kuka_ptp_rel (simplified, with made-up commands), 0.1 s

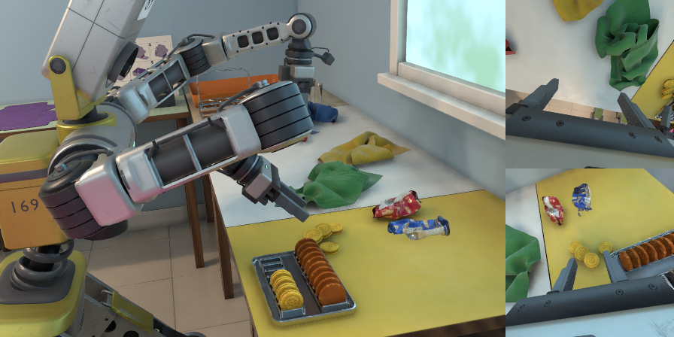R joints 110 11 -109 124 -120 93 124, 414 -28 75, 71 -14 -69, -17 -99 3, 49. L joints 115 44 -102 70 109 -109 29, 490 309 180, -14 0 -99, 4 -100 0, 110. Torso joints 238. Base. Camera 194 -941 514, 13 93 -35, 98 -17 -7

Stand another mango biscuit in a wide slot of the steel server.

R: PTP_REL {A1 -0.54, A2 3.15, A3 1.97, A4 -3.13, A5 5.55, A6 -4.18, A7 -10.52}
L: PTP_REL {A1 -0.02, A2 0.01, A3 -0.01, A4 -0.05, A5 -0.01, A6 0.01, A7 -0.06}
